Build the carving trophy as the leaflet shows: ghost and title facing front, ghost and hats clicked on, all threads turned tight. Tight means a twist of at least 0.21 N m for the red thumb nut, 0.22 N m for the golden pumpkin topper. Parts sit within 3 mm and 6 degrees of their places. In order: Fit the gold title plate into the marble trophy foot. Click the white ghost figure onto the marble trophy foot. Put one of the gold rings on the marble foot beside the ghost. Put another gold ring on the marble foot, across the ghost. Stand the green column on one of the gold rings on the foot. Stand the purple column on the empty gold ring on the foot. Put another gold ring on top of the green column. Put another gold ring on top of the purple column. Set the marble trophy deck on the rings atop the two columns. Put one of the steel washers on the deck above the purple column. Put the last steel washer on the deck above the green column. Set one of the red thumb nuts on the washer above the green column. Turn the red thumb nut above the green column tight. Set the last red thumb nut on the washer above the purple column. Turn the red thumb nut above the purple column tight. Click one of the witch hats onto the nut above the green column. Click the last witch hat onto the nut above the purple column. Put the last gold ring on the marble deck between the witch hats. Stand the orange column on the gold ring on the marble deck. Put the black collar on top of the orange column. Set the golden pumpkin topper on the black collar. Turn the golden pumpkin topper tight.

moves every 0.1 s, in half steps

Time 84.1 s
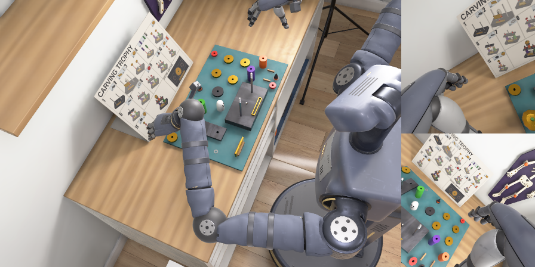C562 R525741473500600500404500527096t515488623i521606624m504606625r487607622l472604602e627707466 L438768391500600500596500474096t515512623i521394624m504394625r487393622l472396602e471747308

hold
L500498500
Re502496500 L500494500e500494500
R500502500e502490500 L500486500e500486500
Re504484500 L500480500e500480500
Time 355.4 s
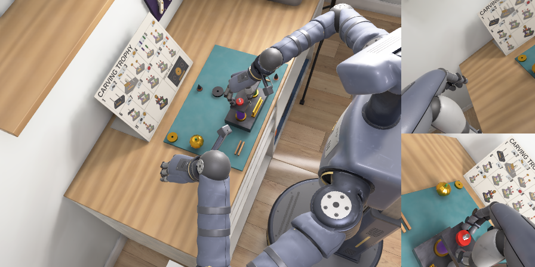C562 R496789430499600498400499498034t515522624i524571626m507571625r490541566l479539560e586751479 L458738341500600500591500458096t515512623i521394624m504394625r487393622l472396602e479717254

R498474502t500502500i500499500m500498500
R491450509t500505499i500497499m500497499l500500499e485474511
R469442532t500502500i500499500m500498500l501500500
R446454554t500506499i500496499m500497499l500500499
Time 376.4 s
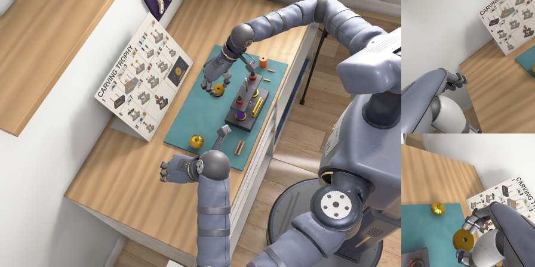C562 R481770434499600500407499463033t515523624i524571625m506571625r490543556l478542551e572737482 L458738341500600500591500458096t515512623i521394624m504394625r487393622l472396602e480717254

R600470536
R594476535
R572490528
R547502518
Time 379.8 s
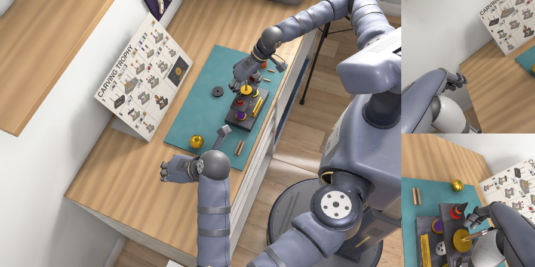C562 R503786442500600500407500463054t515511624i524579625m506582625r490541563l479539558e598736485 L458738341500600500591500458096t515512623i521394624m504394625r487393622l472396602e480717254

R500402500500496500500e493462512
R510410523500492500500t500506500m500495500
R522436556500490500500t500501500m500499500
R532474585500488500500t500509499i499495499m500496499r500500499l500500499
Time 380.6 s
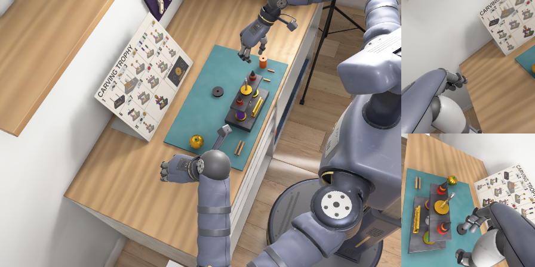C562 R513773468499600500414499449036t515522624i524573625m506575625r490540566l479539559e611724486 L458738341500600500591500458096t515512623i521394624m504394625r487393622l472396602e479717254

R535556589500486498500
R532564583502486500500t500498500
R530572579502486500500
R525580566502486500500
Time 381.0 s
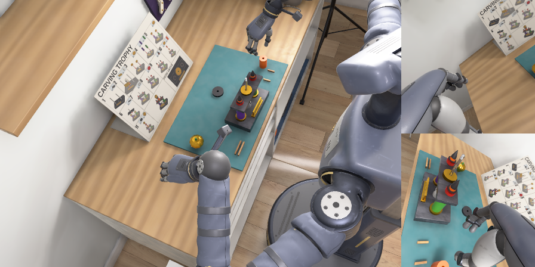C562 R520786486500600500419500441042t515518625i523575626m506576626r490540566l478539560e613725485 L458738341500600500591500458096t515512623i521394624m504394625r487393622l472396602e479717254

R520586554500484500500
R513578535500486498500
R507560517502490500500
R504536504502494500500
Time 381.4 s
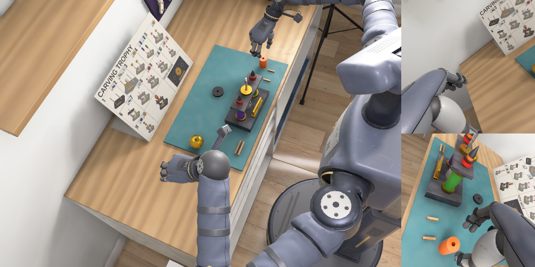C562 R523802494500600500425500434042t515518625i523575626m506576626r490540566l478539560e609732485 L458738341500600500591500458096t515512623i521394624m504394625r487393622l472396602e479717254

hold
hold
hold
hold
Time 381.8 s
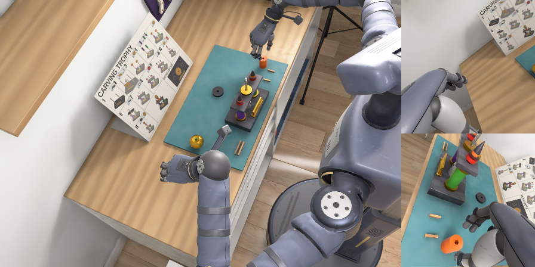C562 R523804494500600500426500433042t515518625i523575626m506576626r490540566l478539560e608733484 L458738341500600500591500458096t515512623i521394624m504394625r487393622l472396602e479717254

hold
hold
R498498500
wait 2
R500504500
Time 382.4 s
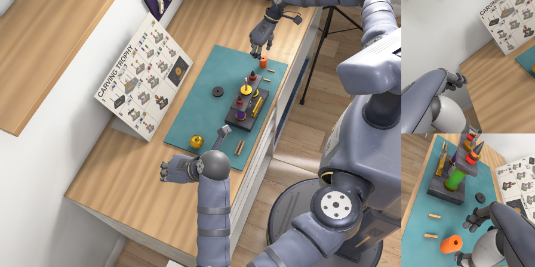C562 R523804494500600500426500433042t515518625i523575626m506576626r490540566l478539560e608733484 L458738341500600500591500458096t515512623i521394624m504394625r487393622l472396602e479717254

R502524500
R502544500e488512499
R500548500
R498538500t500505500i500495500m500495500
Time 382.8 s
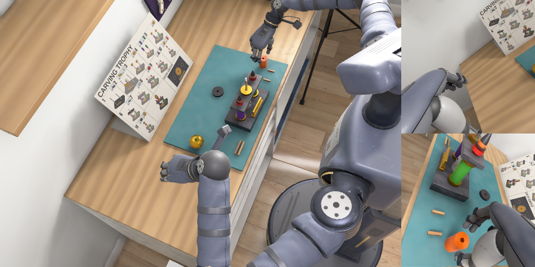C562 R523811494500600500426500433042t515518625i523575626m506576626r490540566l478539560e606735484 L458738341500600500591500458096t515512623i521394624m504394625r487393622l472396602e479717254

R500526498t500506500i500494500m500489500
R500514498i500494500m500494500
R500506500t500505500i500494500m500494500
R500504500t500504500
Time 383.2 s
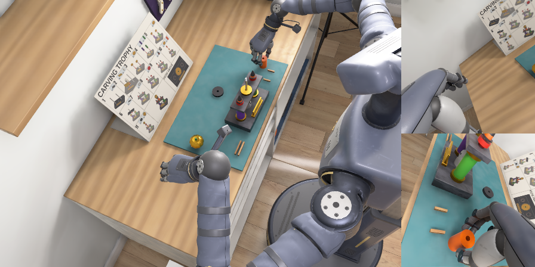C562 R523815494500600500426500433029t515524625i523568626m506567626r490540566l478539560e605737484 L458738341500600500591500458096t515512623i521394624m504394625r487393622l472396602e479717254

Rt500504500
Rt501512497i500494498m500494497r500500498l501500498
Rt502523492i499488496m500489495r500500497l501500497
Rt502524492i499488496
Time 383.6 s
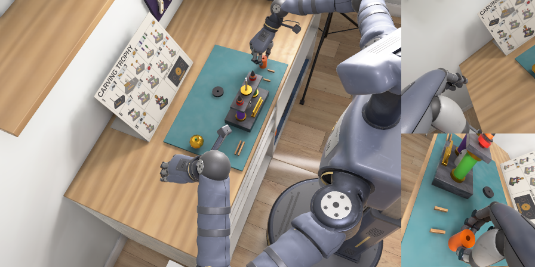C562 R523815494500600500426500433023t515527624i524566625m506565625r490540565l479539558e605738484 L458738341500600500591500458096t515512623i521394624m504394625r487393622l472396602e479717254

R500496500t502520494r500500497l501500497
R500474500t502519495m499490497r500500497
R500448498t502518495i498489497m499491497l501500497
R497424490t502516496i498490498m499492498r500500497
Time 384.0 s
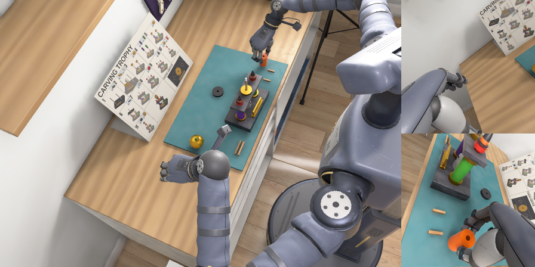C562 R523810494500600500426500433023t515527624i524565625m506564625r490540561l479539555e607735484 L458738341500600500591500458096t515512623i521394624m504394625r487393622l472396602e479717254

R492408477t501514496i498492498m500494498l500500498
R487404465t501512497i499493498m500495498r500501497l500500498
R481408454t501509498i499494499m500496499
R478414444t501508498i499495499m500497499l500501498
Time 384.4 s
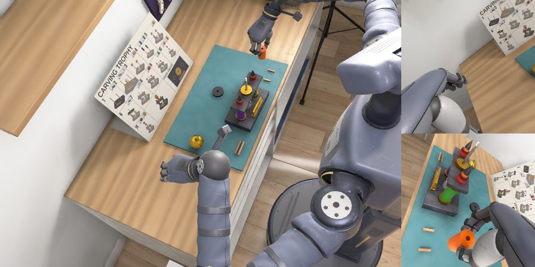C562 R520791487500600500426500433023t515527624i524566626m506564625r491540558l479539553e610728485 L458738341500600500591500458096t515512623i521394624m504394625r487393622l472396602e479717254

R477420440t501507499r499501499l500501499
R475424434t500506499i499496499m500498499r499502499l500501500
R473430430t500505499r499502500l500501501
R472434426i500496499r500501501e473492506
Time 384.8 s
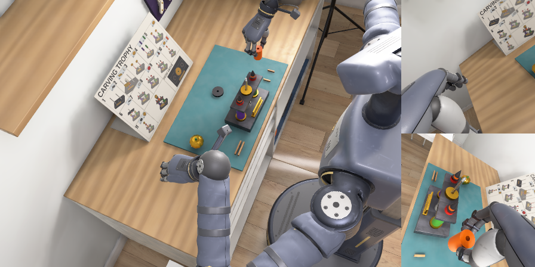C562 R515774473500600500426500433024t515526625i523566626m506565625r490542557l479540552e609726486 L458738341500600500591500458096t515512623i521394624m504394625r487393622l472396602e479717254

R470438421l500500501
R468444417t501507498
R468450417t501508498
R466456417t501509498i499495498m500497499r500500499l500500499
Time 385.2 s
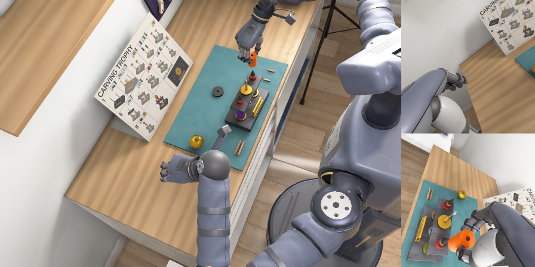C562 R508762456500600500426500433024t515526624i524566626m506565625r490542558l478540553e601726487 L458738341500600500591500458096t515512623i521394624m504394625r487393622l472396602e479717254

R468466421t501512497i499493498m500495498l500501499
R477484440t501514497i499492498m500494498r500501498
R485500461t501516496i499491498m500493498l500501499
R493506481t502517496
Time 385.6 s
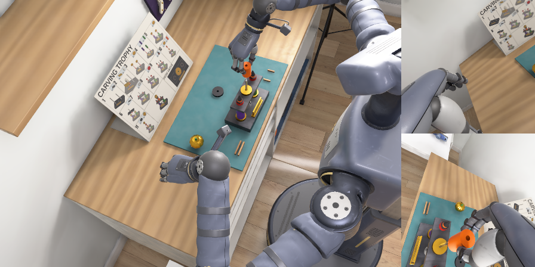C562 R503758443500600500426500433023t515527624i524566626m506564625r490543557l478542552e591728487 L458738341500600500591500458096t515512623i521394624m504394625r487393622l472396602e479717254

Rt501515496
R502500500t501513497i498492498m500495498r500500499
Rt501510498i498493498m500496498
R500500500t501507499i499495499m500497499
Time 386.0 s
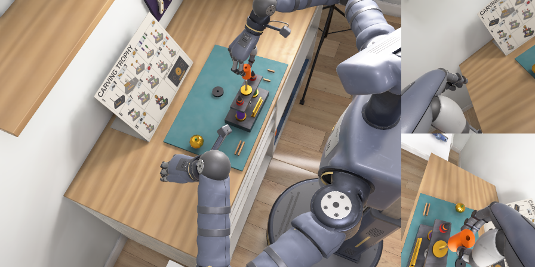C562 R503758442500600500426500433023t515527624i524566626m506564625r490543556l478542551e591728487 L458738341500600500591500458096t515512623i521394624m504394625r487393622l472396602e479717254

R500510502498500502500t501506499m500498499r500500501l501500500
R500520502496500504500t501506499i500496499l501499501
R500522502t501505499m500499500r500499502l501499502
R502520500t500504499i499497499r500499502
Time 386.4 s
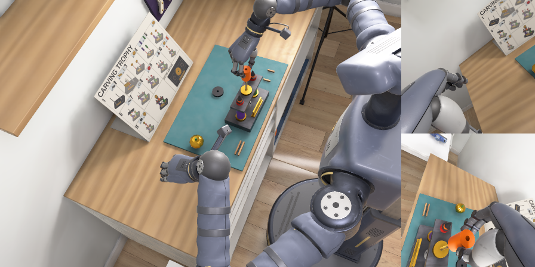C562 R503762442498600498426498433024t516526625i524566626m506564625r490543557l478541552e593730487 L458738341500600500591500458096t515512623i521394624m504394625r487393622l472396602e479717254

R500536500r500499503l500499502
R500554500l500499502
R500562500t501507499i499496499m500498499
R500560500t501510498i499495499m500497499r500500499l500501500
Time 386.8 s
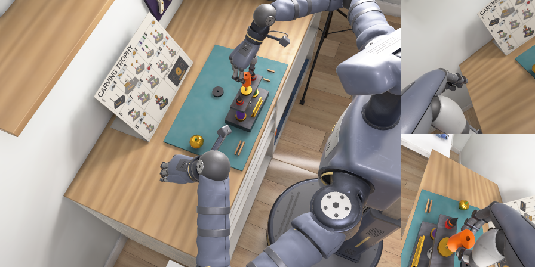C562 R503772442498600498426498433025t515526625i523566626m506565626r490542560l478540555e594733486 L458738341500600500591500458096t515512623i521394624m504394625r487393622l472396602e479717254

R500550500i499494498m500496498r500501498l501501498
R502536500r500501497
R500518498t501508498m500497499l500501498
Rt501509498m500497499r499501498l500501498
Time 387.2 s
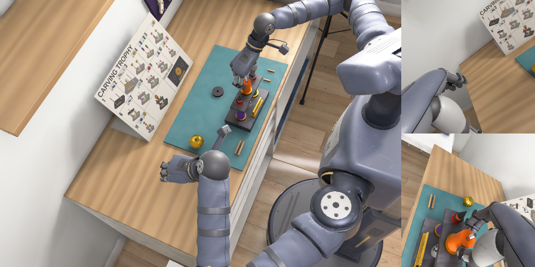C562 R503780442498600498426498433024t515526624i523566625m506564625r490542558l479541553e595735485 L458738341500600500591500458096t515512623i521394624m504394625r487393622l472396602e479717254

Rt501511497i499493498m500496498
Rt501513496i499492498m500495498
Rr500500499
Rt501508498i500496499m500497499
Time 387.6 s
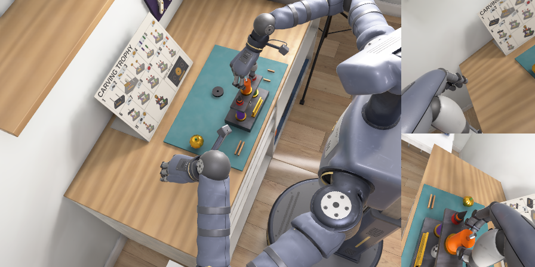C562 R503780442498600498426498433023t515527624i523566625m506564625r490543556l478542551e595735485 L458738341500600500591500458096t515512623i521394624m504394625r487393622l472396602e479717254

R500500500t500501500i500499500m500499500r500500501
Rt500498500i500501500m500502500r500500501
Rt500497500i499503500m500503500
Rt500496500i500504500m500504500
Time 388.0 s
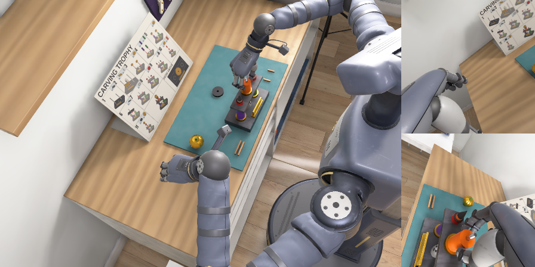C562 R503780442498600498426498433027t515524624i523567626m506566625r490543557l478542551e595735485 L458738341500600500591500458096t515512623i521394624m504394625r487393622l472396602e479717254

Rt500494500i500507500m500508500r500499501l500499501
Rt500496500m500507500r500498503l500498504
Rr500499503l500499503
R500494502t500496500i500504500m500505500r500497504l501499505
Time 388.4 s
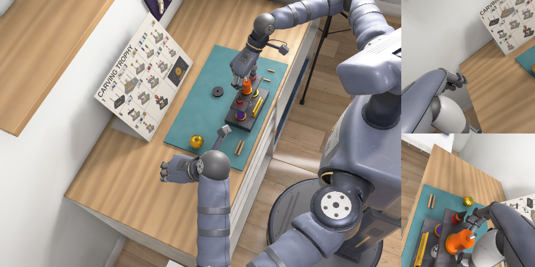C562 R503780442498600498426498433039t515519624i524574626m506574625r490541559l478540554e595735485 L458738341500600500591500458096t515512623i521394624m504394625r487393622l472396602e479717254

R498472504t500491500i500509500m500510500r500499506l501499504
R485458511l501499504
R460474531e464496499
R436504549l500500502e446510494
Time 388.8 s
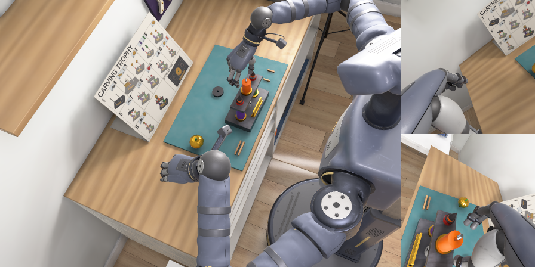C562 R499774445498600498426497433056t515511624i524582626m506583625r490540565l479539559e591734486 L458738341500600500591500458096t515512623i521394624m504394625r487393622l472396602e479717254

R428532555i500501500r500500501l500500501e443520490
R432554553502500498500e443526486
R440566550e447528484
R446574544
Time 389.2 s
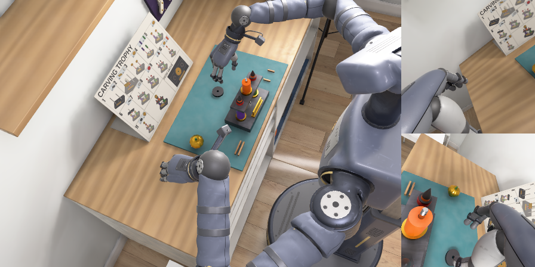C562 R484784457500600498426499433058t515510624i524583626m506584625r490540566l479539560e579739483 L458738341500600500591500458096t515512623i521394624m504394625r487393622l472396602e480717254

R453580537
R460586531502500500500
R468588524
R479582516
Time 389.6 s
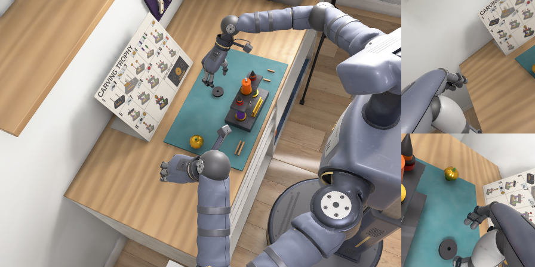C562 R475802464500600499426499433058t515510624i524583626m506584625r490540566l479539560e569747477 L458738341500600500591500458096t515512623i521394624m504394625r487393622l472396602e479717254

R489564509502502500500
R496540504
R500518500502500500500
hold
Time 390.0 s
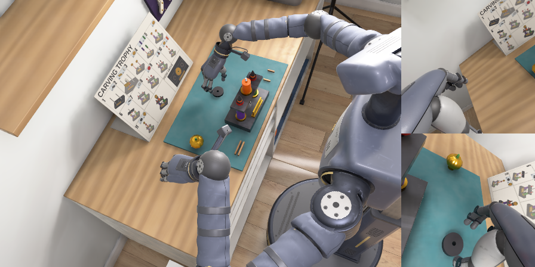C562 R474812465500600499426500433058t515510624i524583626m506584625r490540566l479539560e567751474 L458738341500600500591500458096t515512623i521394624m504394625r487393622l472396602e479717254

R500500500
hold
R500506500
R502526500
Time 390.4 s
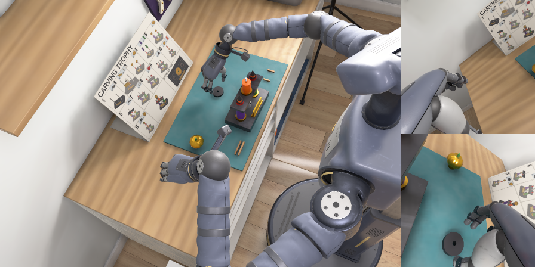C562 R474813465500600500426500433058t515510624i524583626m506584625r490540566l479539560e567751474 L458738341500600500591500458096t515512623i521394624m504394625r487393622l472396602e479717254

R502544500
R502548500
R498538498t500506500i500494500m500494500e493508491
R500524500i500490500m500489500e496502496
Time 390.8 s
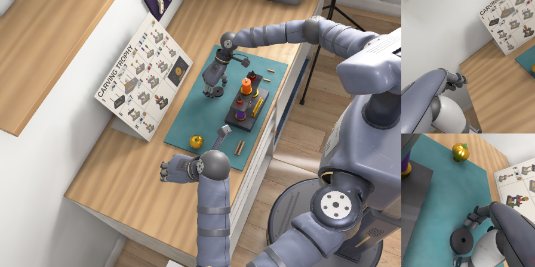C562 R474822465500600500426500433052t515513624i524580626m506581625r490540566l479539560e565754472 L458738341500600500591500458096t515512623i521394624m504394625r487393622l472396602e479717254

R500512500i500494500m500495500
Rt500504500i500495500m500495500
R500502500t500504500
Rm500497500
Rt500504499i500497499m500498499
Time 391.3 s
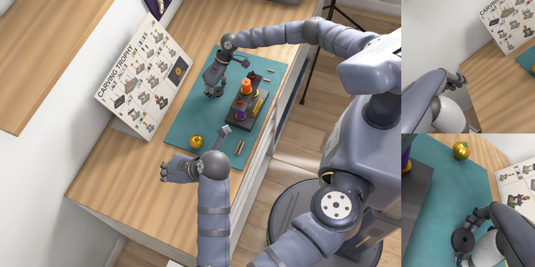C562 R474823465500600500426500433042t515517624i524575626m506574625r490540566l479539560e565754471 L458738341500600500591500458096t515512623i521394624m504394625r487393622l472396602e479717254

Rt501512498i499493498m500494498r500500498l500500498
Rt501520496i499489498m500491497r500500497l501500497
Rt501520496i499489498m500491497
Rt501521496i499488498m500490498r500500497l501501497
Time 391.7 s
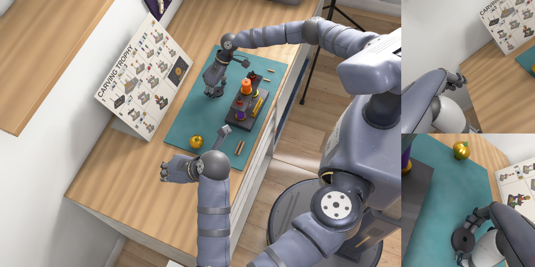C562 R474823465500600500426500433039t515519624i524573625m506573625r490540563l479539557e565754471 L458738341500600500591500458096t515512623i521394624m504394625r487393622l472396602e479717254

R500482500r500500497
R500456500l501500498
R500424500t501515497i499491498m500493498r500500497l500500498
R502402500t501508499i499495499m500497499l500500498
